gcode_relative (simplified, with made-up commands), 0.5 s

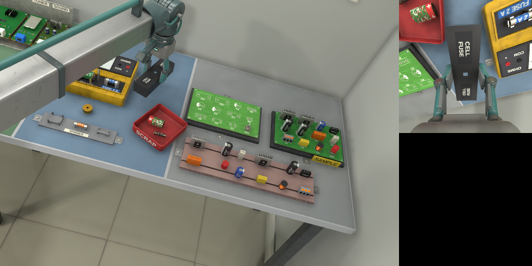R 935 -413 94, 0 0 -100, 33 94 0, 45. Camera 56 -510 895, 66 -7 -75, 16 -96 23

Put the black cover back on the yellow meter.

G91 G1 X-19.3 Y68.3 Z48.6 A0.0 B0.0 C52.0 S39.1
